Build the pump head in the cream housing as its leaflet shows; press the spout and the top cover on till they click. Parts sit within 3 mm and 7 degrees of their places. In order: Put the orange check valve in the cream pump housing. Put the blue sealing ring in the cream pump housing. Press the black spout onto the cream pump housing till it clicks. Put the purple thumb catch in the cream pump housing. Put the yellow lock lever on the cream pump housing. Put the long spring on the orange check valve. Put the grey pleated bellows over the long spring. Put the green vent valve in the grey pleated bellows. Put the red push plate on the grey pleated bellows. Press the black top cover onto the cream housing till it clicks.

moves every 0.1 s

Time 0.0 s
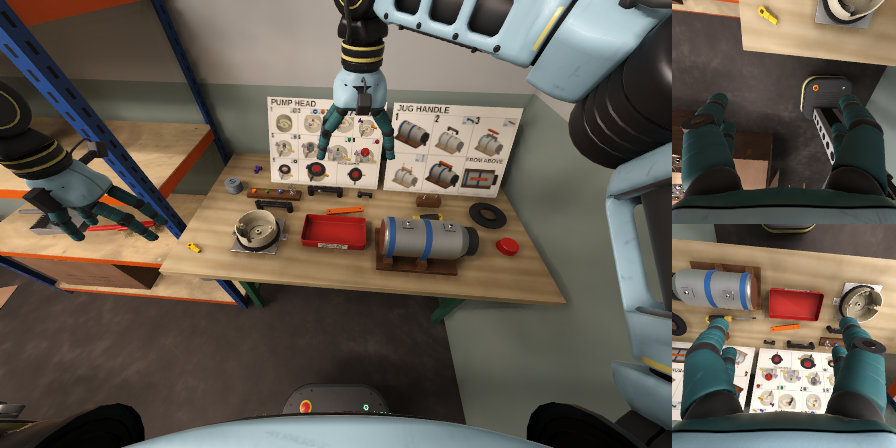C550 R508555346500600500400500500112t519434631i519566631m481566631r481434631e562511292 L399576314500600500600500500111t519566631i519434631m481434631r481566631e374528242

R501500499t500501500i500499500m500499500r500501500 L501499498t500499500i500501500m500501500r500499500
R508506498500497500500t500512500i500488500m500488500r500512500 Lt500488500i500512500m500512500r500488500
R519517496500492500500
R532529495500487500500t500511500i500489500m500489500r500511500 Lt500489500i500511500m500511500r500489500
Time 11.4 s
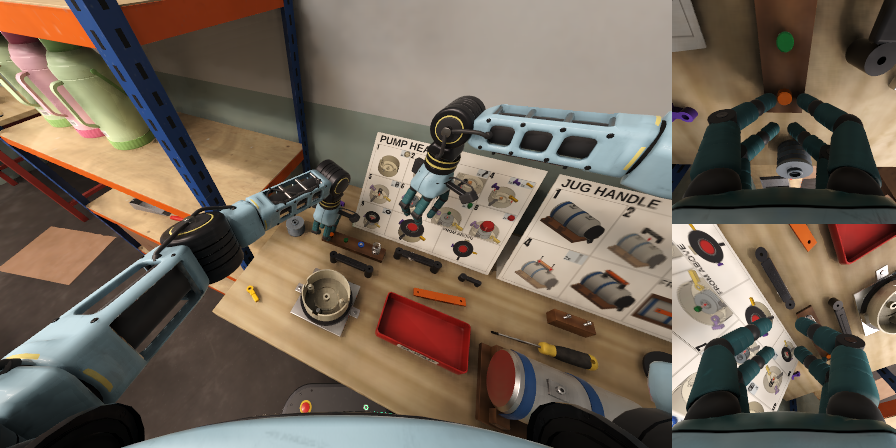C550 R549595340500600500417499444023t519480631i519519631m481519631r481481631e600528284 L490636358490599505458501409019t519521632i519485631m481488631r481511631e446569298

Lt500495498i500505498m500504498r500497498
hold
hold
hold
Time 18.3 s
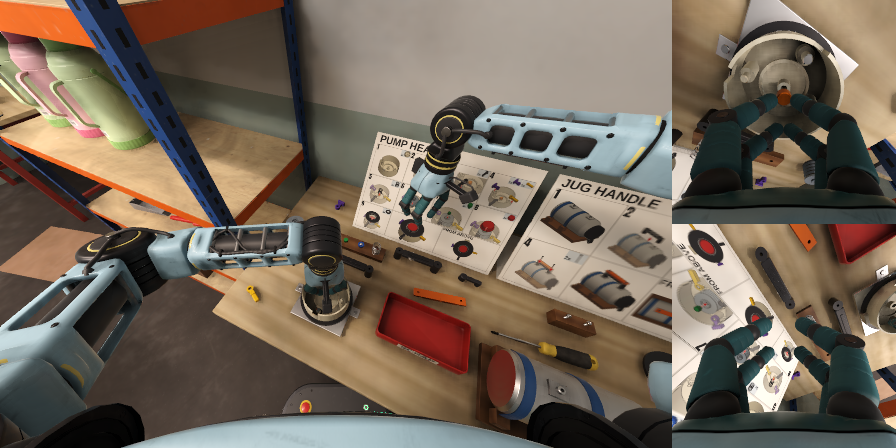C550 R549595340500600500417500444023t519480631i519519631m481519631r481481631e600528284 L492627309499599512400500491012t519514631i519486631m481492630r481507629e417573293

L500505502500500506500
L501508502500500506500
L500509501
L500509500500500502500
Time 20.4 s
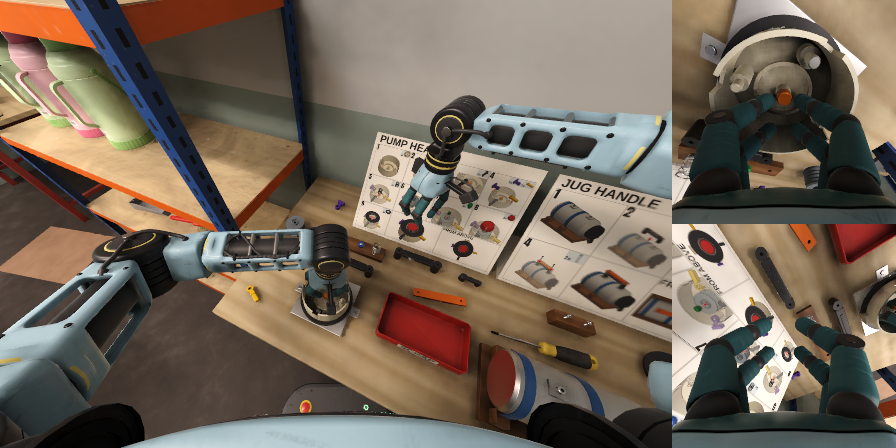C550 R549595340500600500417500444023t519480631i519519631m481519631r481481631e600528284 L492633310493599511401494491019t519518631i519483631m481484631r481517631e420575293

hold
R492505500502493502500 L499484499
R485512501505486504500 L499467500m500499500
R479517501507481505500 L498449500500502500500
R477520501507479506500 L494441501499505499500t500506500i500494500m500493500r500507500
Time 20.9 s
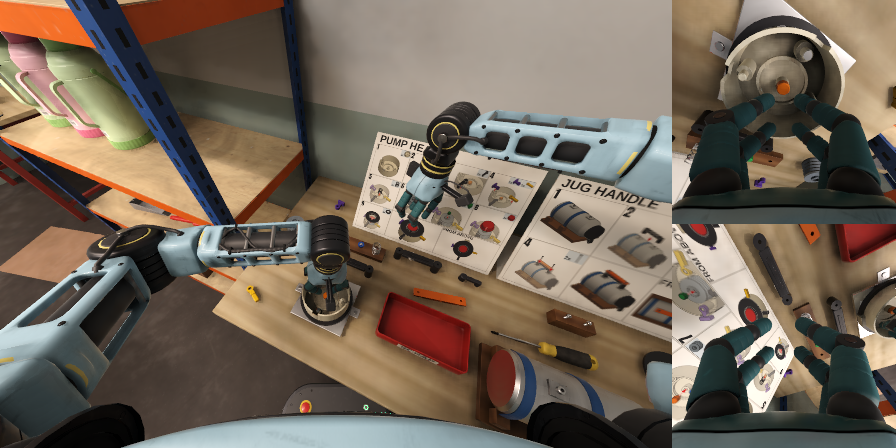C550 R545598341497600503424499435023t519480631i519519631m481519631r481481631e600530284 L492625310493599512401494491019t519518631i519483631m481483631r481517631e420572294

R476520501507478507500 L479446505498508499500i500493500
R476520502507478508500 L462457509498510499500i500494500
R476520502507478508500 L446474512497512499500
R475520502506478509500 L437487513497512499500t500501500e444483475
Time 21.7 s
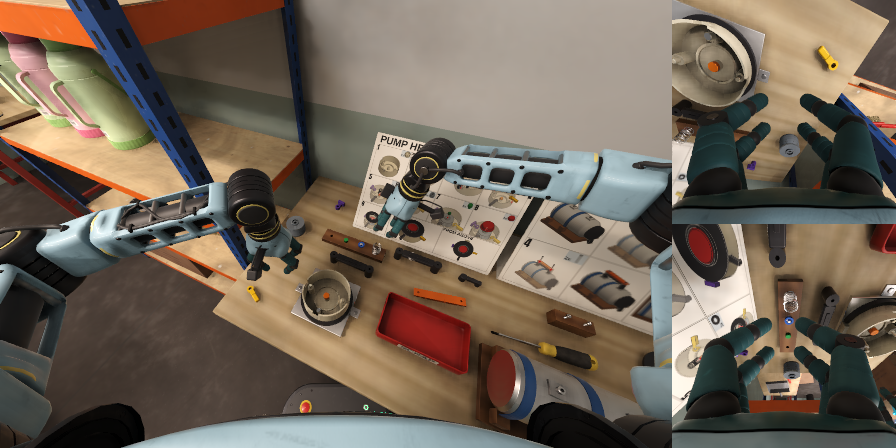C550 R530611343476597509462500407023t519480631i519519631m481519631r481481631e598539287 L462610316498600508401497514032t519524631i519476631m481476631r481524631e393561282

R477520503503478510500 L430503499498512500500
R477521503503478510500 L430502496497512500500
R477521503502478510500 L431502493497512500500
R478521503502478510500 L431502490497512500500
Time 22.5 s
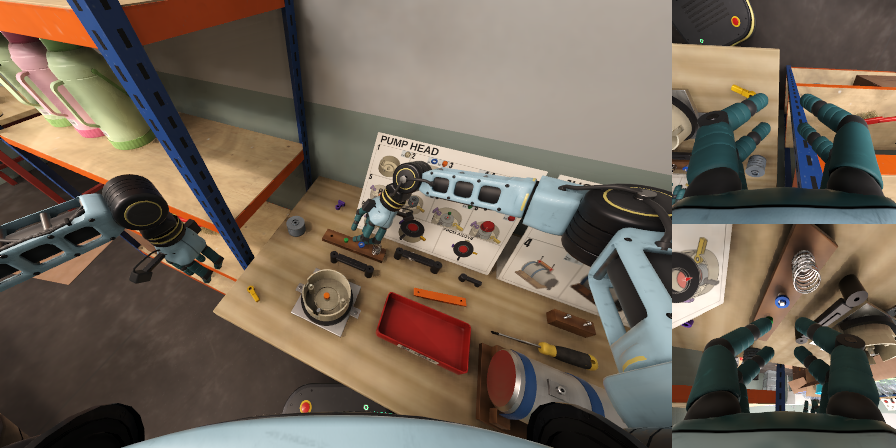C550 R516624345456590497507500400023t519480631i519519631m481519631r481481631e590553293 L419612311500600502408499540032t519524631i519476631m481476631r481524631e373551249

L443502479498510500500
L453501481498508501500
R501500498500500500500 L470500486499505501500
R501500499 L484500492
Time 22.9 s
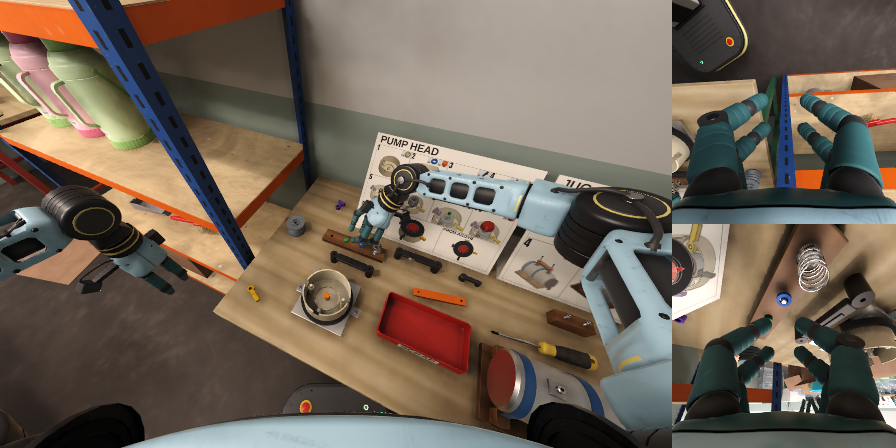C550 R515625346454589496509500400023t519480631i519519631m481519631r481481631e590554293 L403613306501600500412500548032t519524631i519476631m481476631r481524631e371545237

hold
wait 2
L501499499
hold
hold
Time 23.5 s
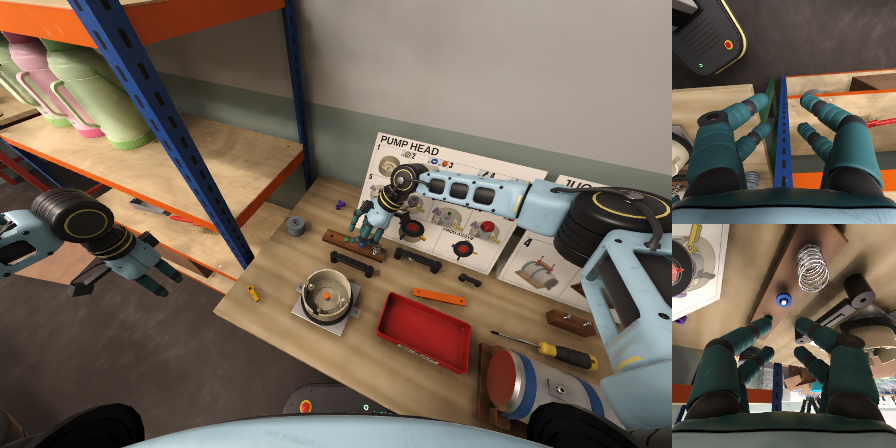C550 R515625346454589496509500400023t519480631i519519631m481519631r481481631e590554293 L401613305500600500413500549032t519524631i519476631m481476631r481524631e371545236

L502499500
L503499500
hold
L502499499
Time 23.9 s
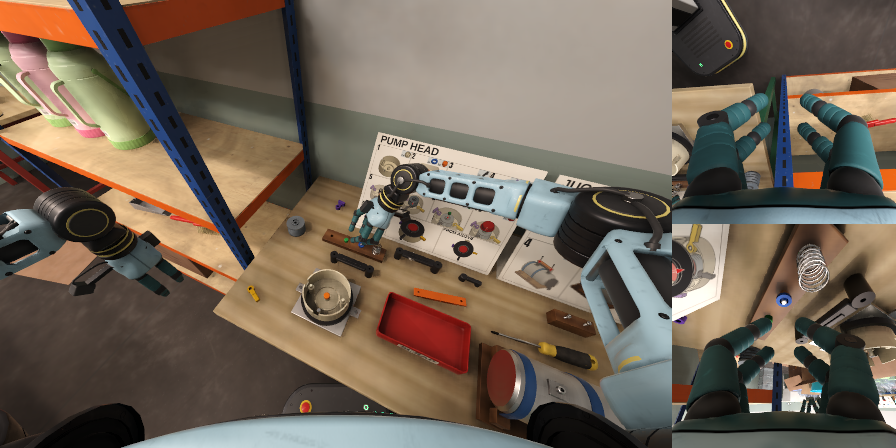C550 R515625345454589496509500400023t519480631i519519631m481519631r481481631e590554293 L402613305500600500413500549032t519524631i519476631m481476631r481524631e371545236

hold
hold
R501510499
R501521500
R501528500
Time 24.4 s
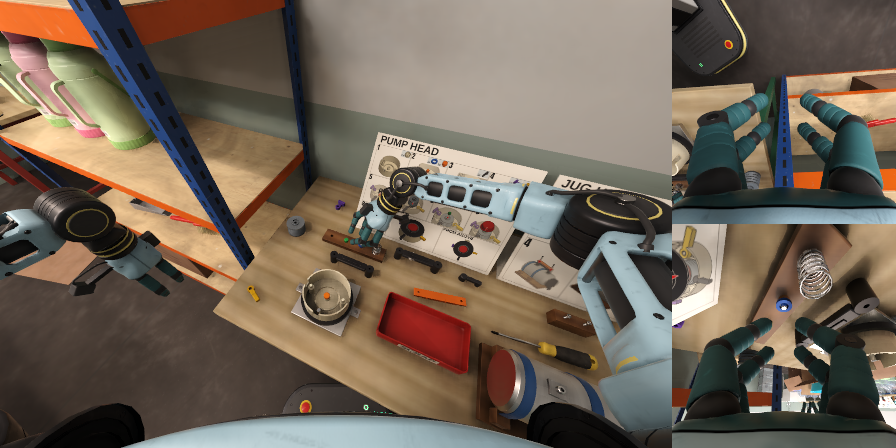C550 R515628346454589496509500400023t519480631i519519631m481519631r481481631e589555293 L402613305500600500413500549032t519524631i519476631m481476631r481524631e371545236

R501527500
R501519499
hold
hold
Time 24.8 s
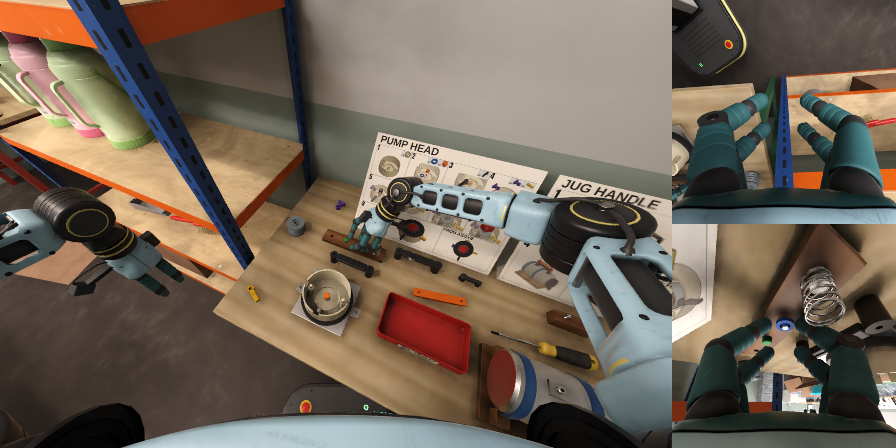C550 R515634346454589496509500400023t519480631i519519631m481519631r481481631e587558294 L402613305500600500413500549032t519524631i519476631m481476631r481524631e371545236

Rt500505500i500495500m500495500r500505500
hold
Rt500505500i500495500m500495500r500505500
hold
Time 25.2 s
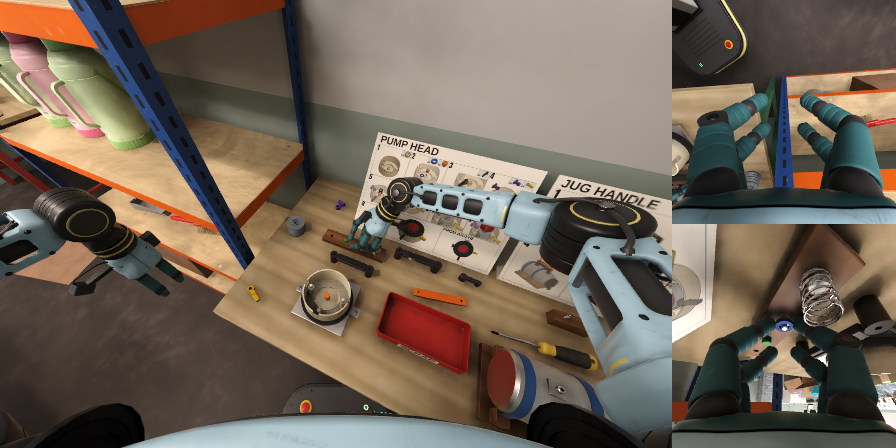C550 R515634346455589496509500400017t519484631i519517632m481515631r481485631e587559294 L402613305500600500413500549032t519524631i519476631m481476631r481524631e371545236

Ri500496498m500497499r500503499
R501498499t500501499
R501495499t500503499i500494498m500497499r500503499
R501490499
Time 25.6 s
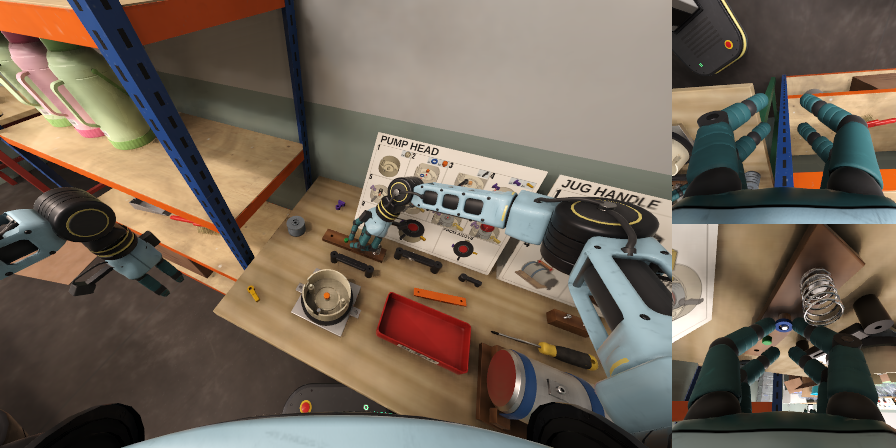C550 R515634346455589496509500400015t519484631i519516631m481512630r481488630e588558294 L402613305500600500413500549032t519524631i519476631m481476631r481524631e371545236

R501487499i500496499
hold
hold
hold
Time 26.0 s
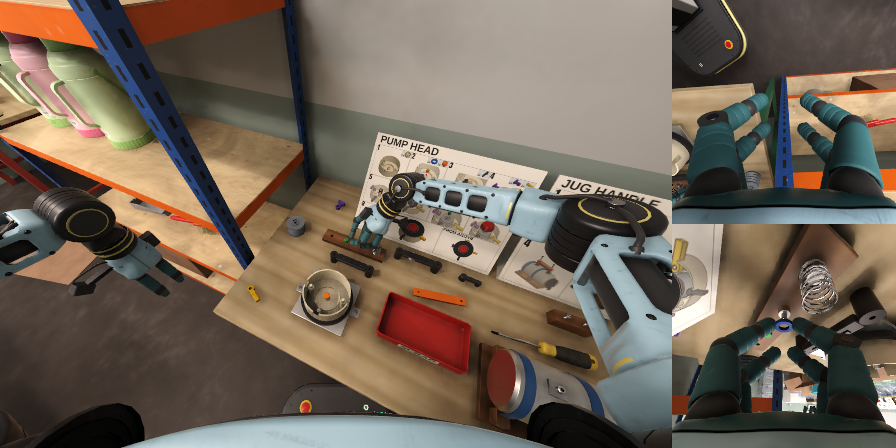C550 R515631346455589496509500400015t519485631i519516631m481511630r481489630e588557293 L402613305500600500413500549032t519524631i519476631m481476631r481524631e371545236

hold
R498485494500493500500
R494471488500486500500
R488464477500480500500e500482502
R483467466500476500500
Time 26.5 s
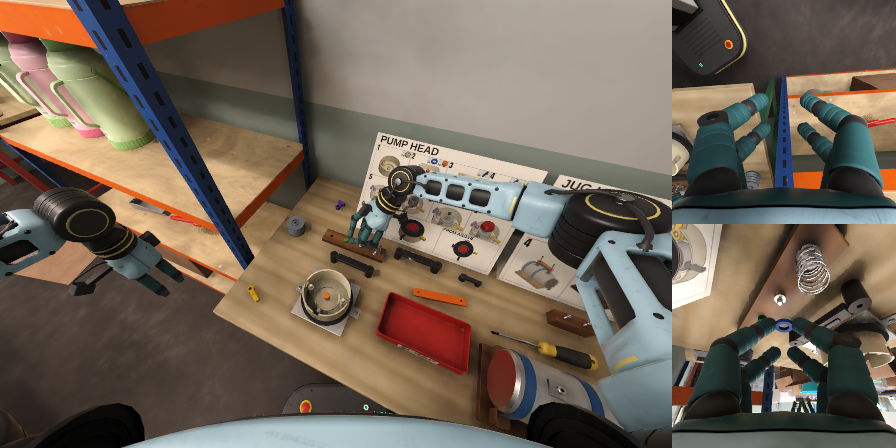C550 R514625343455589491520500402015t519485631i519516631m481511630r481489630e589554294 L402613305500600500413500549032t519524631i519476631m481476631r481524631e371545236

R478476457500475500500
R476485452499474500500
R474491449499474500500
R474496448499474500500
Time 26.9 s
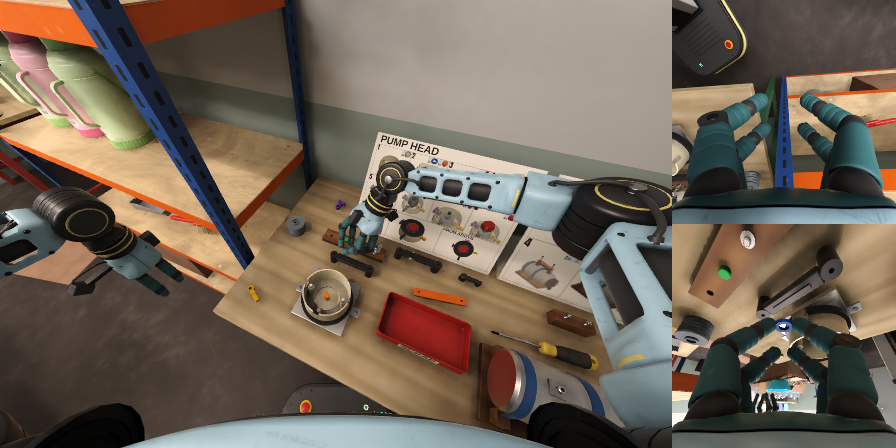C550 R506618329460589480545500411015t519485631i519516631m481511630r481489630e588551295 L402612305500600500413500549032t519524631i519476631m481476631r481524631e371545236

R473498448500474500500 L501499499
R473499448500474500500
R473500448500474500500
R474501448499475501500
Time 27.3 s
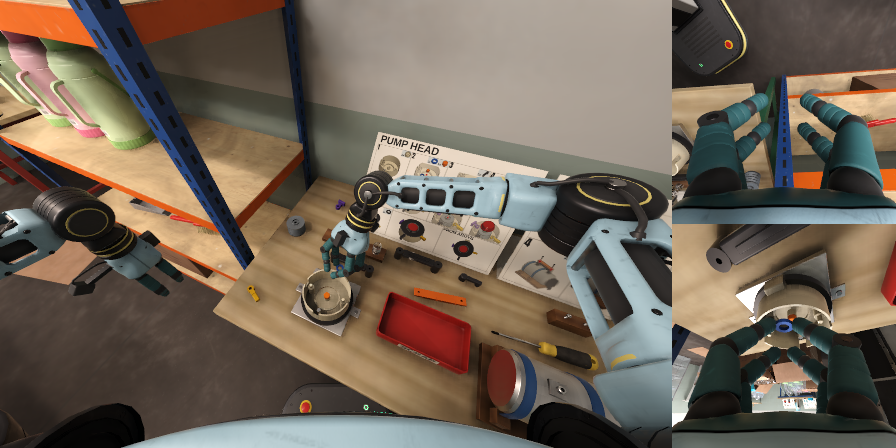C550 R498618313467589470568500427015t519485631i519516631m481511630r481489630e583551297 L402612305500600500413500549032t519524631i519476631m481476631r481524631e371545236

R474504449499475501500
R475509450499475501500
R478516457500477500500
R483522466500480500500
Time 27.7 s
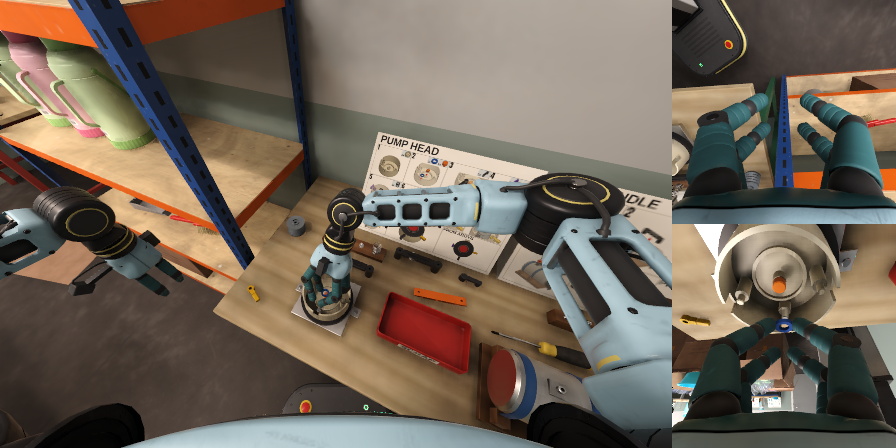C550 R490620299475589462584500445015t519485631i519516631m481511630r481489630e575553299 L402612305500600500413500549032t519524631i519476631m481476631r481524631e371545236

R490518479500487500500
R496511488
Re495499501
R501501498
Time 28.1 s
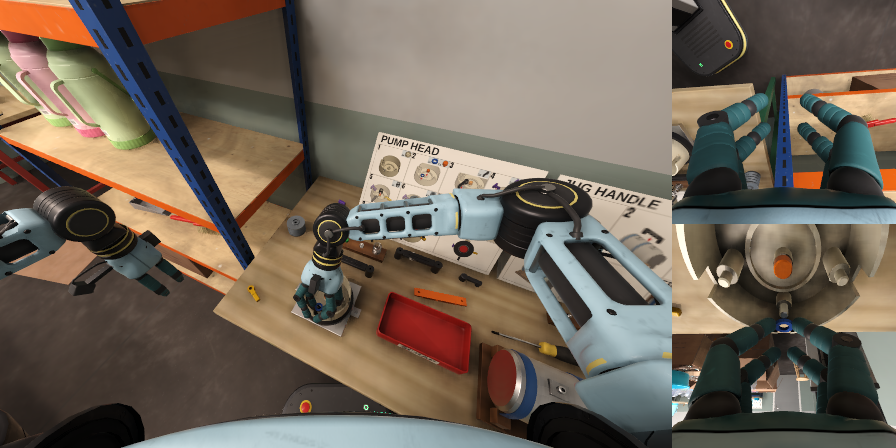C550 R487625292481589459591500458015t519485631i519516631m481511630r481489630e570556300 L402612305500600500413500549032t519524631i519476631m481476631r481524631e371545236

hold
hold
R500505499500500501500
R500509499500500502500
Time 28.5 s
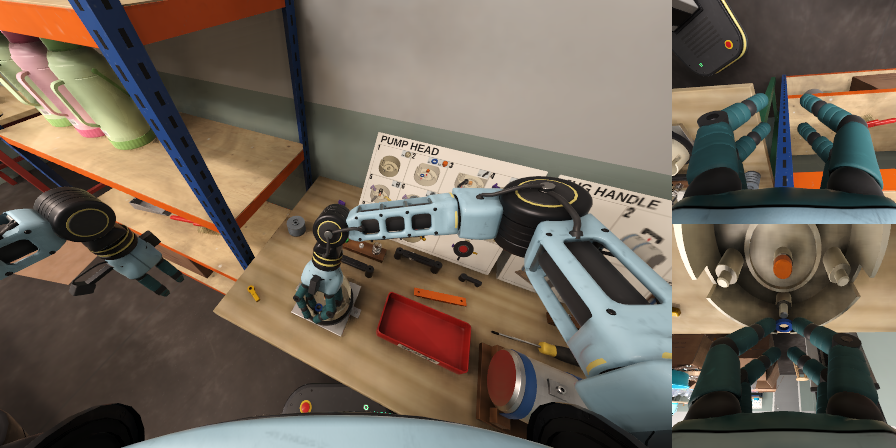C550 R487626292481589459591500458015t519485631i519516631m481511630r481489630e570555300 L402612305500600500413500549032t519524631i519476631m481476631r481524631e371545236

R501512498
R501512499
hold
hold
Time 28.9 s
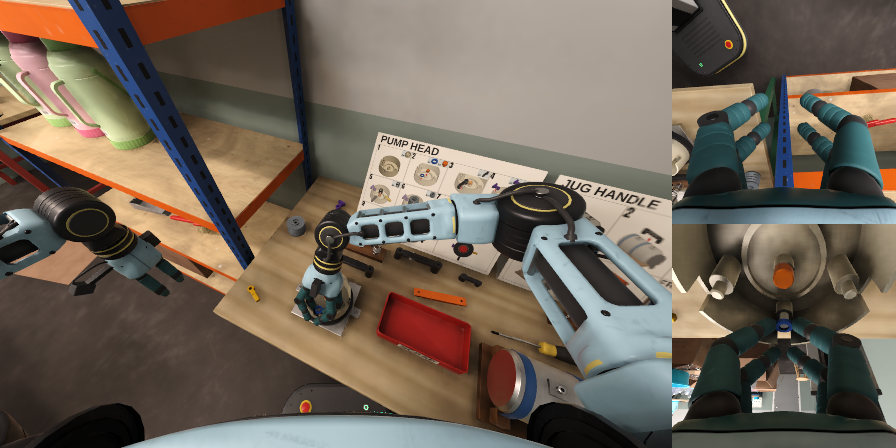C550 R487630292479589458591501458015t519485631i519516631m481511630r481489630e570557300 L402612305500600500413500549032t519524631i519476631m481476631r481524631e371545236

R501501499
hold
hold
R501504499
R501508499i500497500
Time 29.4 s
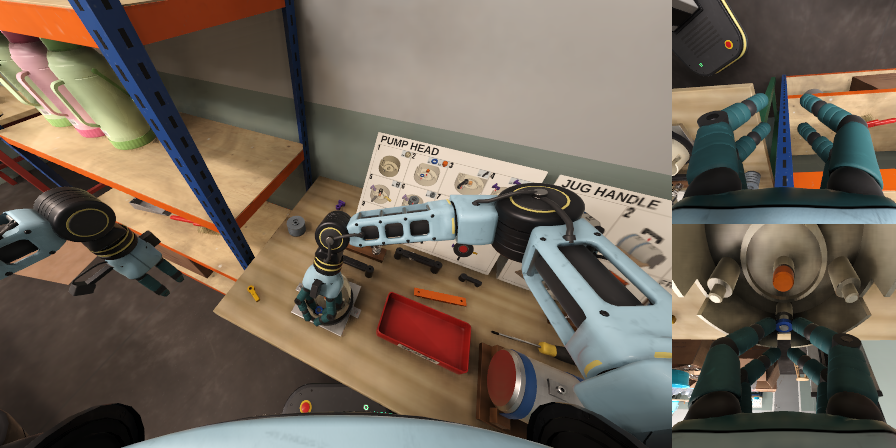C550 R487630292479589459591501458015t519485631i519516631m481511630r481489630e570558300 L402612305500600500413500549032t519524631i519476631m481476631r481524631e371545236

R501508499t500501500i500499500
Rt500499500i500501500m500501500r500499500
R501502499t500496500i500503499m500503500r500496500
hold
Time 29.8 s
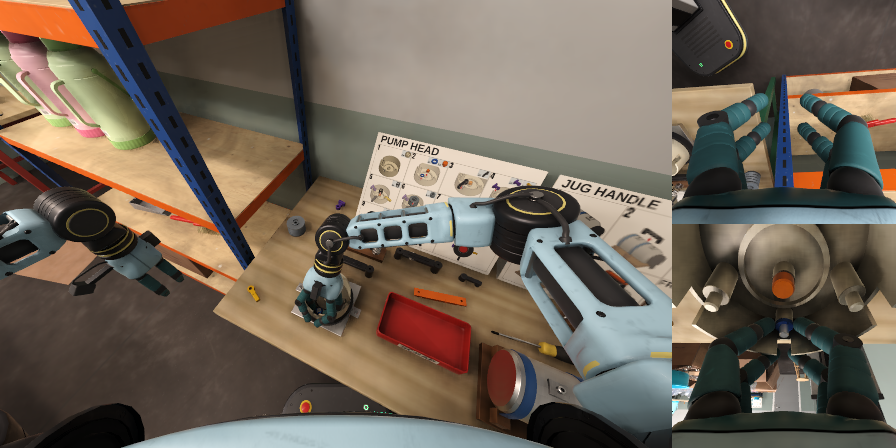C550 R487632292479589459591501458018t519483631i519517631m481512630r481488630e569559300 L402612305500600500413500549032t519524631i519476631m481476631r481524631e371545236

Rt500498500m500503500
Ri500499500m500504500r500497500
R501499500i500499501m500504501r500497501
R502498501
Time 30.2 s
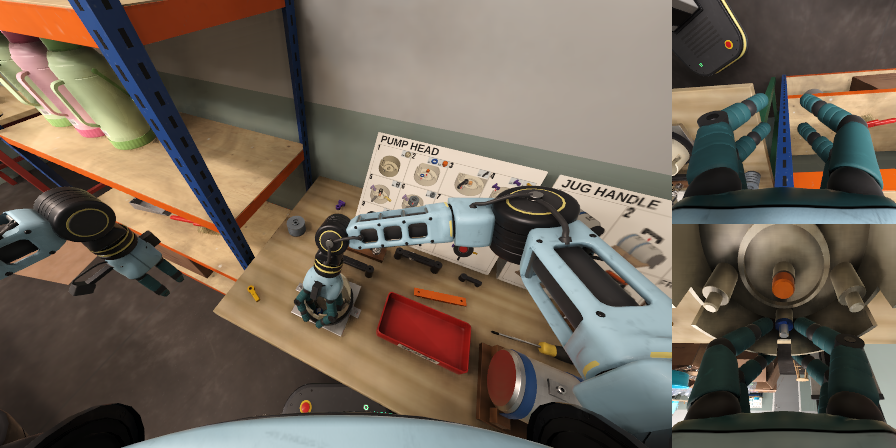C550 R487632292479589459591501458021t519481631i519518631m481516630r481484630e569559300 L402612305500600500413500549032t519524631i519476631m481476631r481524631e371545236

hold
Rr500499500
R501499499m500501500r500499500
hold
Ri500500499
hold
R501497499
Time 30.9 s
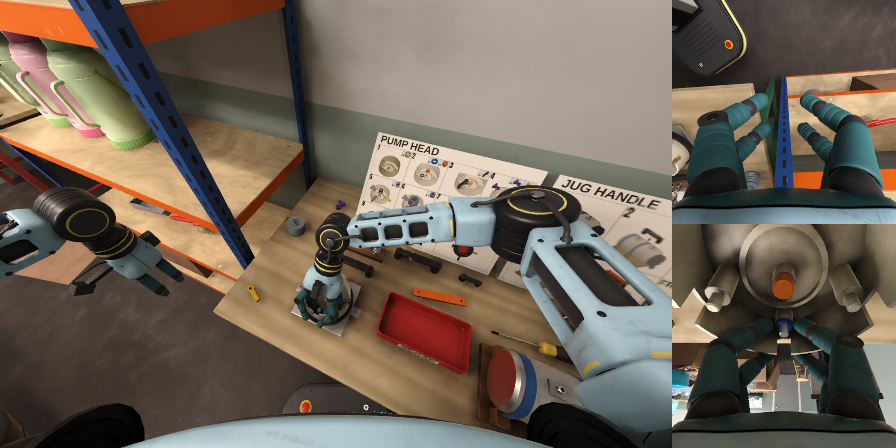C550 R487632293479589459591501458021t519481631i519518631m481518631r481482631e569558300 L402612305500600500413500549032t519524631i519476631m481476631r481524631e371545236

R501483499
R501466499501499500500
R501449500502495500500
R504441500503490499500t500498500i500503500m500502500r500497500
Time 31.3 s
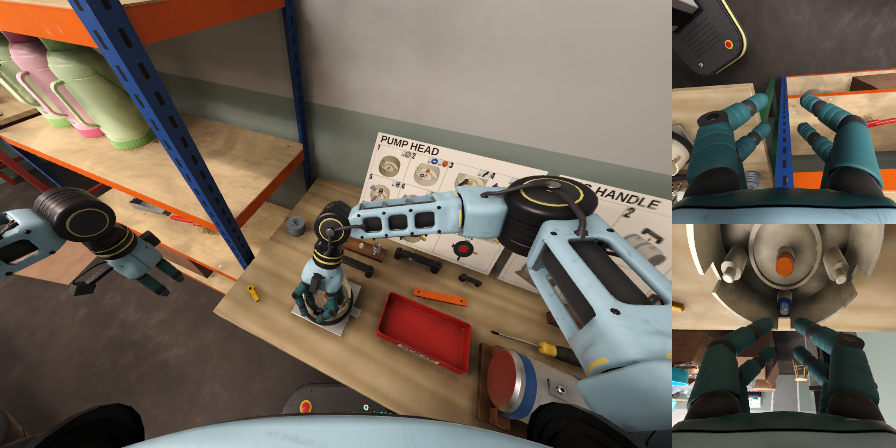C550 R487622293480589460592502460021t519481631i519518631m481518631r481482631e571554300 L402612305500600500413500549032t519524631i519476631m481476631r481524631e371545236

R518448503504484498500
R534460507505480498500m500502500r500498500
R549479511506477498500
R557494513507476498500
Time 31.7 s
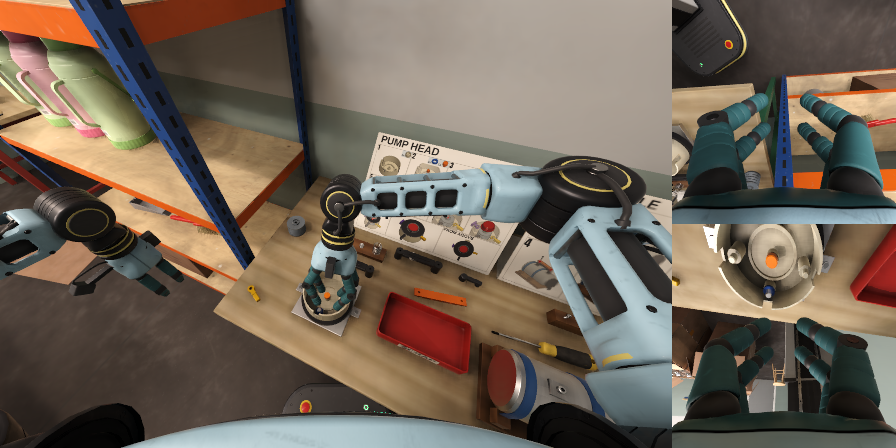C550 R497610295490592462598503480026t519479631i519521631m481520631r481480631e576547300 L402613305500600500413500549032t519524631i519476631m481476631r481524631e371545236

R562505514507475498500
R563510514508475498500e534495487
R563513514508475499500e536495484
R563514514508475499500
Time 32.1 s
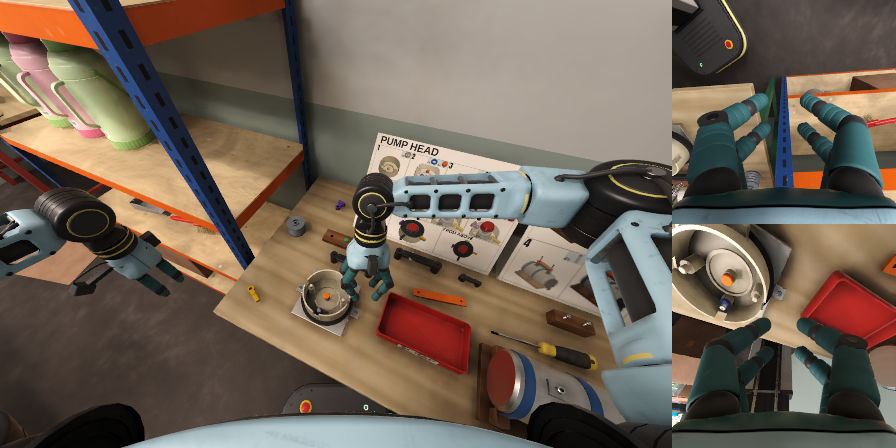C550 R516613300500595469600502506026t519479631i519521631m481520631r481480631e587545295 L402613305500600500413500549032t519524631i519476631m481476631r481524631e371545236

R564514514508475500500
R564513514508475500500
R564513514507475501500
R564513514507475501500
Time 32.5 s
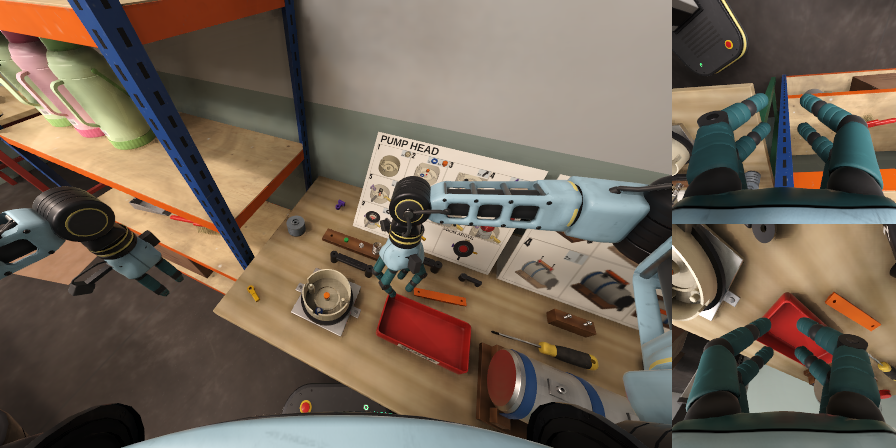C550 R536617305506597478595502532026t519479631i519521631m481520631r481480631e599544288 L402612305500600500413500549032t519524631i519476631m481476631r481524631e371545236

R564514513507475502500
R564514514507476502500
R564514513507476503500e533501461
R565514513507476503500
